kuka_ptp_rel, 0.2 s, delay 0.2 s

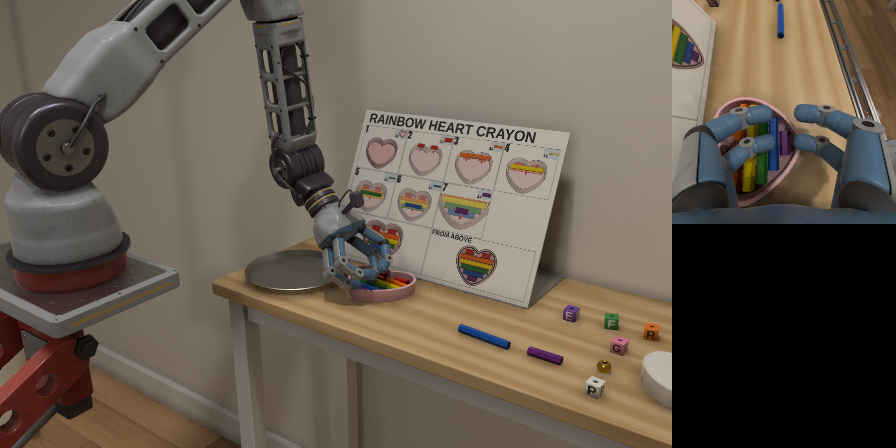R joints 14 47 127 87 -44 81, 662 -274 37, -6 -70 -71, -100 9 0, 21, tips 18 -19 130, 18 18 130, -18 18 130, -18 -18 130. Torso joints 426. Base. Camera -235 -923 535, 73 59 -33, 62 -78 -3

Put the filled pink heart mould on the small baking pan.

PTP_REL {A1 0.00, A2 -0.54, A3 0.15, A4 0.40, A5 0.02, A6 -0.55}
GRIP(22.2)
SET_thumb({thumb_x 0.0, thumb_y 1.0, thumb_z 0.4})
